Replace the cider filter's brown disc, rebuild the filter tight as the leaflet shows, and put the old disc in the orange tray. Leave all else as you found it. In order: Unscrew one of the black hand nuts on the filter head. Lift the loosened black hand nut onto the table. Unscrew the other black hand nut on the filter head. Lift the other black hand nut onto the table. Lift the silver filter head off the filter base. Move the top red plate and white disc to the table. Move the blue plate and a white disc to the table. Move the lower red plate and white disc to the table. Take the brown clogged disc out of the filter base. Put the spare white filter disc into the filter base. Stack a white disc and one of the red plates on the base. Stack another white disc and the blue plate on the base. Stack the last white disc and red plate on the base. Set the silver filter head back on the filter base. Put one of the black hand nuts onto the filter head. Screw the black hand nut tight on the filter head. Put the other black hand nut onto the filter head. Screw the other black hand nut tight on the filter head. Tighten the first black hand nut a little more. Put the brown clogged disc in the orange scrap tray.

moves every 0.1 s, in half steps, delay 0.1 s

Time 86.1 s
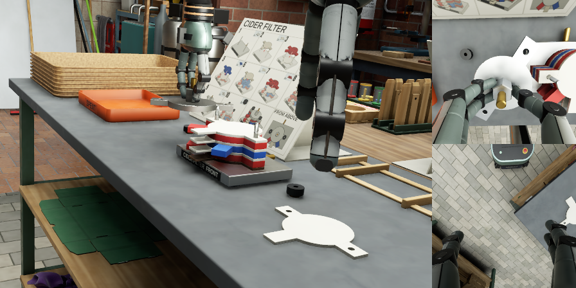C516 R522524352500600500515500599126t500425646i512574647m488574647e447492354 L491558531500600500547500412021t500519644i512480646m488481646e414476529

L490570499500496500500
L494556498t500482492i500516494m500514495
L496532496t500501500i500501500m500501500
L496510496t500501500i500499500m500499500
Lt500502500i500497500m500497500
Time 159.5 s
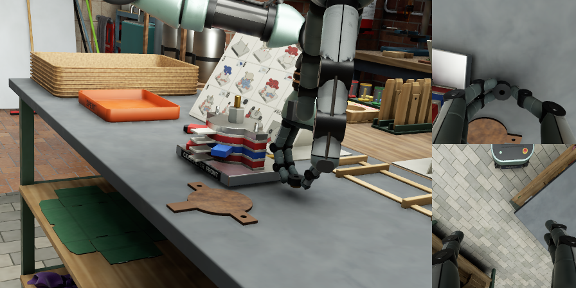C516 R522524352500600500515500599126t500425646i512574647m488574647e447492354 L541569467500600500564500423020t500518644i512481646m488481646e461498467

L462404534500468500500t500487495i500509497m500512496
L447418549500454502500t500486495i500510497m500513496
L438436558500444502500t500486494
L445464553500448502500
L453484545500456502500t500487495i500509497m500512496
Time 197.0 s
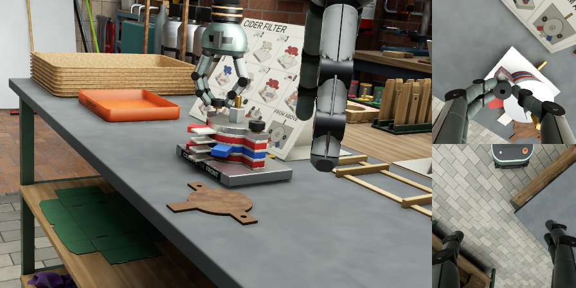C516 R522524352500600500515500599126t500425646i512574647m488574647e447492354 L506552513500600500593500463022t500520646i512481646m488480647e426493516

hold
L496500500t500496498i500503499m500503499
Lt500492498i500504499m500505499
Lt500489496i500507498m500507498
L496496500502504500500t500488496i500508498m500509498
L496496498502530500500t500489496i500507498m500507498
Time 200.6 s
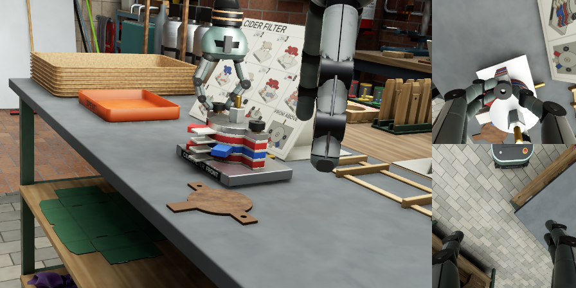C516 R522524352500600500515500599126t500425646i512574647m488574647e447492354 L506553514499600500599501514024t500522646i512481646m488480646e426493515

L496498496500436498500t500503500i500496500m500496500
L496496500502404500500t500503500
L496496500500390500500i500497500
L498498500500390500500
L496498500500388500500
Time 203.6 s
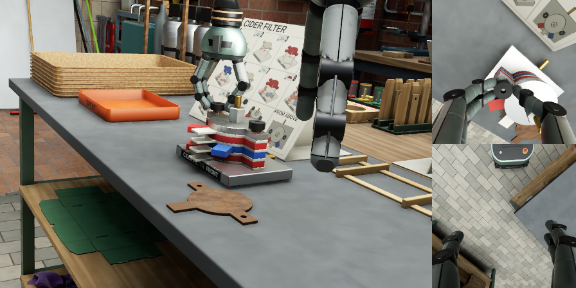C516 R522524352500600500515500599126t500425646i512574647m488574647e447492354 L506553513499600500593501463024t500521646i512480646m488479646e426494515

Lt500487495i500509497m500508497
Lt500493497i500505498m500504499
L496496500500520498500t500493498
L494496498500550498500t500491497i500506498m500504499
L494496498500578500500t500489496i500508498m500506498
L496496498500600500500t500487495i500509497m500507498
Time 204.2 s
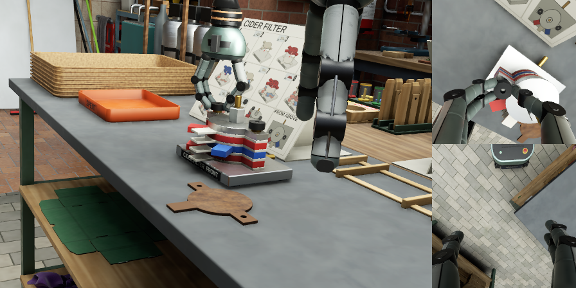C516 R522524352500600500515500599126t500425646i512574647m488574647e447492354 L506553513500600500581500441021t500519645i512481646m488481645e426493515

L496496498500608500500t500485494i500510497m500508498
L496496500500614500500t500486494
L496496500500614500500i500511497m500509498
L496496500500612498500t500487495i500510497m500508498
L496496500500612498500t500488496i500509498m500507498
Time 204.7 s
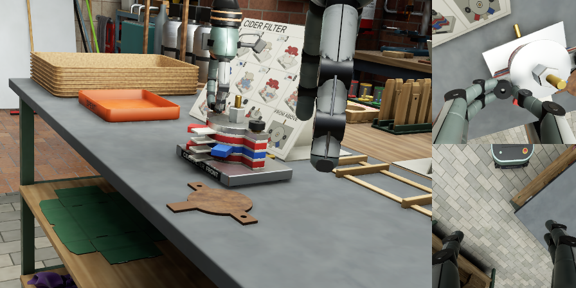C516 R522524352500600500515500599126t500425646i512574647m488574647e447492354 L506553513500600500492500400019t500518645i512482646m488482646e425493515

L496496500500614500500t500490497i500507498m500505499
L496496500500612500500
L498498500500612500500t500491497i500506498m500504499
L498498500500614500500t500493498i500504499m500503499
L498498500500612500500t500495498i500503499m500502499
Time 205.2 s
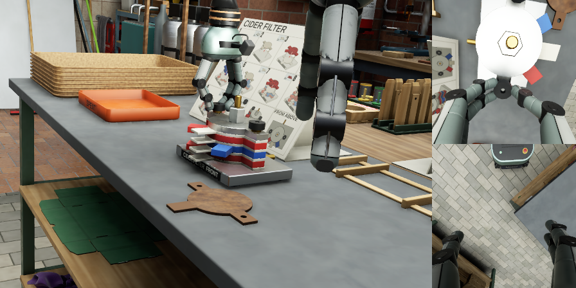C516 R522524352500600500515500599126t500425646i512574647m488574647e447492354 L505553513500600500409500459020t500519645i512482646m488482646e425493516

L498498500500614500500t500496498i500502499m500501499
L498498498500612500500t500496499m500501500
L498498498500612500500t500495499i500504499m500502500
L498496498500614500500t500491497i500506498m500505499
L498498498500614500500t500490496i500507498m500506498
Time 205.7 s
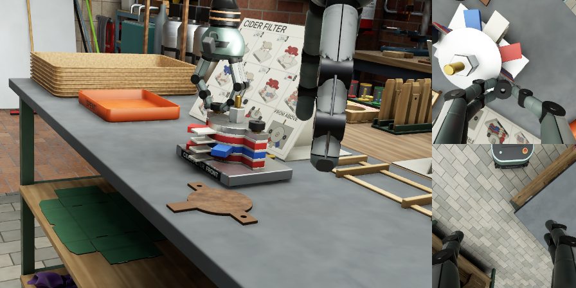C516 R522524352500600500515500599126t500425646i512574647m488574647e447492354 L505553514500600500420500561021t500519646i512481646m488481646e425493516

L498498498500614500500
L498496498500614500500t500492498i500506499m500505499
L498496496500614500500
L496498496500612500500m500504499
L496498498500614500500t500493498i500504499m500503499
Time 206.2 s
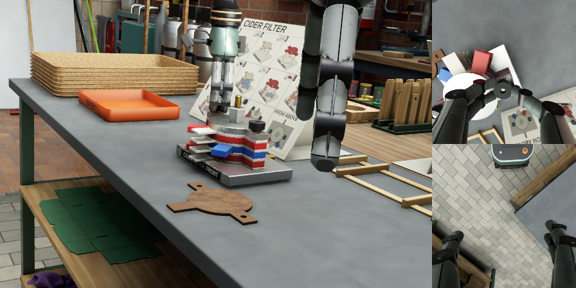C516 R522524352500600500515500599126t500425646i512574647m488574647e447492354 L506553514500600500515500599020t500519646i512482646m488482646e426493515

L496498498500612500500t500495498i500502499m500501499
L496498498500612500500t500496499
L496498498500612500500t500497499i500501500m500500501
L496498498502600500500t500498499i500501500m500500501
L496498498502572500500t500499500i500501500m500501500
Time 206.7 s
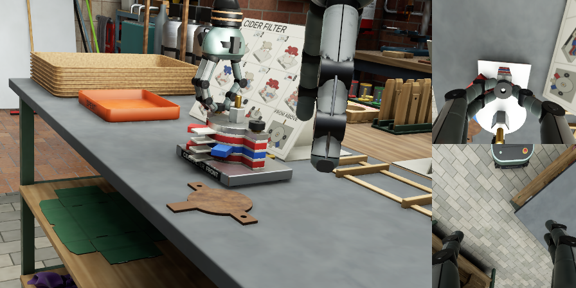C516 R522524352500600500515500599126t500425646i512574647m488574647e447492354 L506553513500600500593501536022t500520646i512481647m488481646e426493515

L496498498500534500500t500501500i500499500m500499499
L496498498500494500500t500502500i500497500m500498499
L496498500500452500500t500503500i500496500m500496500
L498496500500416500500t500504500i500495500m500496500
L498496500500396500500i500497500m500498500
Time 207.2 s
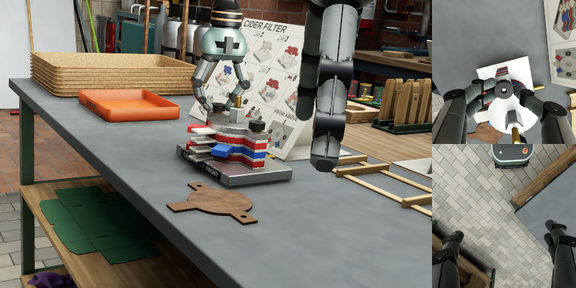C516 R522524352500600500515500599126t500425646i512574647m488574647e447492354 L506554513499600500593501537028t500523646i512478647m488479646e426493515

L498496500500388500500i500498500m500499500
L496498500502388500500m500499501
L496498500502386500500
L496496498500388498500
L496496498500386498500t500500499
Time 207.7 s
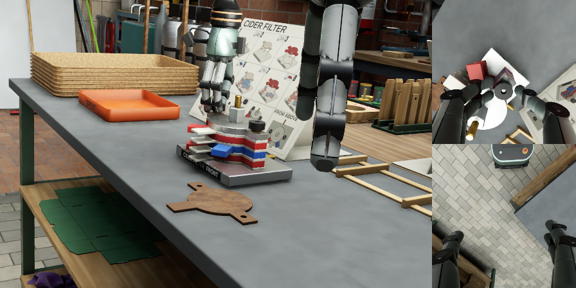C516 R522524352500600500515500599126t500425646i512574647m488574647e447492354 L506554513499600500514500599033t500526646i512476647m488476647e426493515

L496498498500388500500
L498498498500388500500
L498496498500386500500
L496496498500386500500
L496496498500384500500
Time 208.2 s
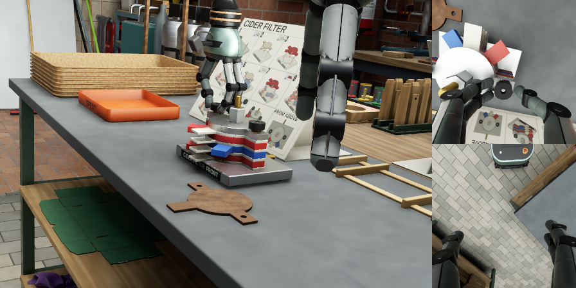C516 R522524352500600500515500599126t500425646i512574647m488574647e447492354 L506553513500600500420500561033t500526645i512476647m488476647e425493515

L496498498500386500500
L498498498500386500500
L498498498500388498500
L498496498500388498500
L496496498500386500500
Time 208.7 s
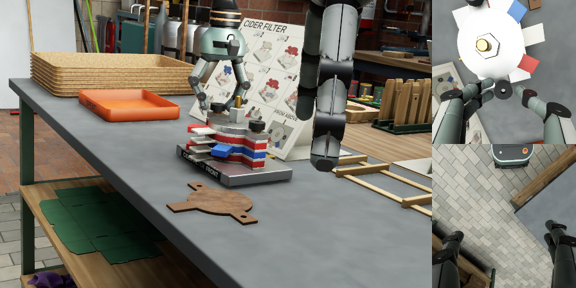C516 R522524352500600500515500599126t500425646i512574647m488574647e447492354 L505554513500600500409500459033t500526645i512476647m488476647e425493516

L498496498500388500500m500499500
L498498498500386500500
L498498498500388500500
L498496498500390500500
L498496498500386500500
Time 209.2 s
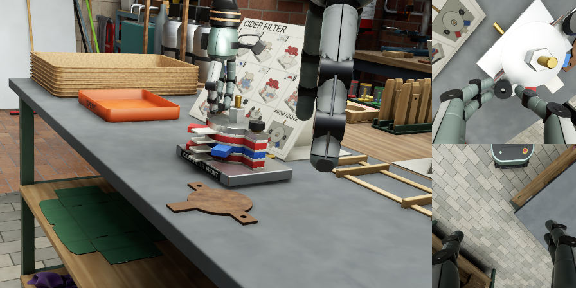C516 R522524352500600500515500599126t500425646i512574647m488574647e447492354 L506554513500600500492500400033t500526645i512476647m488475647e426493515

L498498498502386500500
L498498498502388500500
L498496500500394500500t500496500i500505500m500506500
L498496500500408500500
L498498500500428500500t500496500i500505500
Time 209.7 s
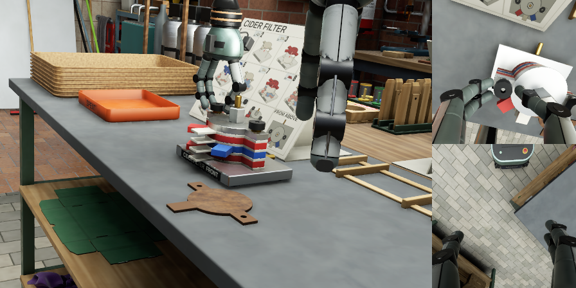C516 R522524352500600500515500599126t500425646i512574647m488574647e447492354 L506553513500600500581500442029t500524645i512478647m488478647e426494515

L498498500500462500500t500499500i500502500
Lt500492498i500507498m500507498
Lt500487495i500510496m500510496
Lt500492498i500507498m500506498
Lt500492497
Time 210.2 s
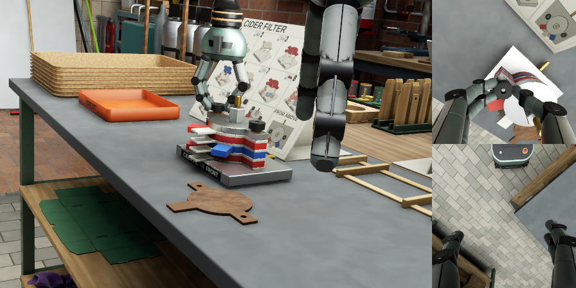C516 R522524352500600500515500599126t500425646i512574647m488574647e447492354 L506554513499600500593501463021t500520645i512481646m488483646e426494515

Li500507498m500505498
hold
L496496498500508498500t500491497i500508497m500507498
L496496498500534498500
L496496498500564500500
L496496498500588500500
L496496498500606500500
